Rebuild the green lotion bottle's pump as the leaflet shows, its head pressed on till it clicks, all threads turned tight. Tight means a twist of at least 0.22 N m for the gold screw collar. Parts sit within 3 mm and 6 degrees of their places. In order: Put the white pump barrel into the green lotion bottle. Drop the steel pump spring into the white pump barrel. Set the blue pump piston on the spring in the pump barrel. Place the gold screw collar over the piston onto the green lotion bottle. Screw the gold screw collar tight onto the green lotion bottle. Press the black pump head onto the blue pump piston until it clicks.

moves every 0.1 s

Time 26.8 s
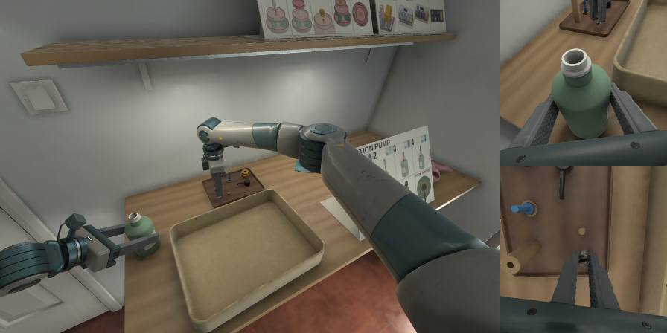C536 R470639395500600500529500404015e543561353 L422632347543557570585500448072e337574239 E486536

R493443489e498465500
R485437480e494462498
R477438471
R468446461
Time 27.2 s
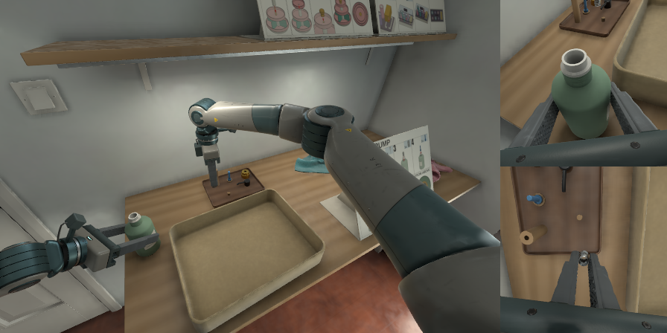C536 R467623392499600501529501404015e543549353 L422632347543557570585500448072e337573239 E486536

R461454455
R456464450500500500500
R453472447
R451479445
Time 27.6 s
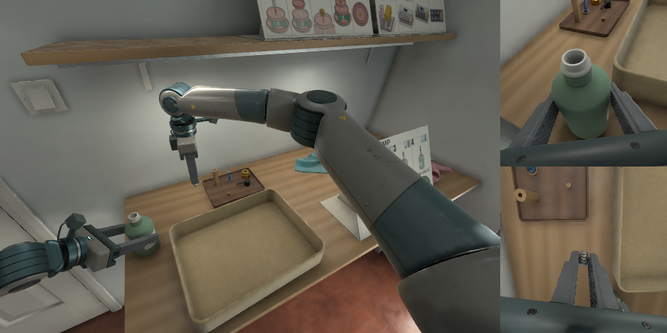C536 R453608377500600501529501404015e535542350 L422632347543557570585500448072e337574239 E486536

R450484444
R449488444
R449492444
R449494445
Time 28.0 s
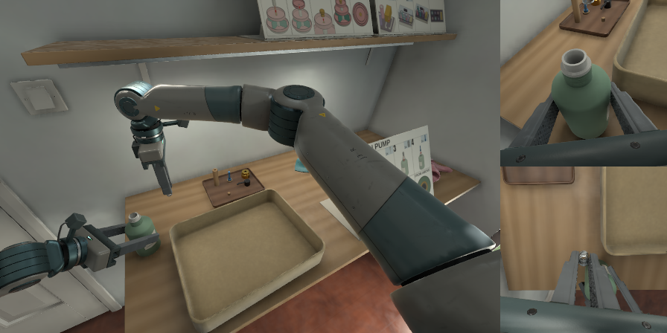C536 R437604360500600501529501404015e521539346 L422632347543557570585500448072e337574239 E486536

R451495447
R458495455499500500500
R468496465
R481497478
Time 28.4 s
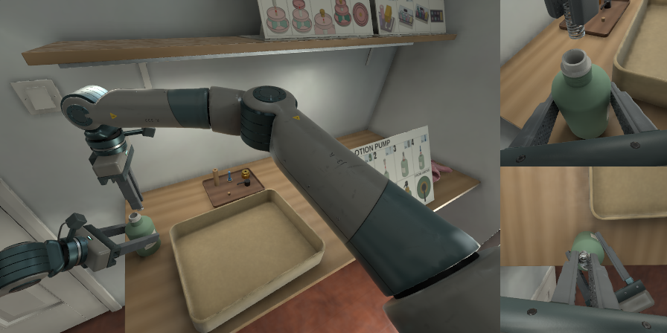C536 R423602345500600501529501404015e508538340 L422632347543557570585500448072e337574240 E486536

hold
hold
hold
hold
R500500499
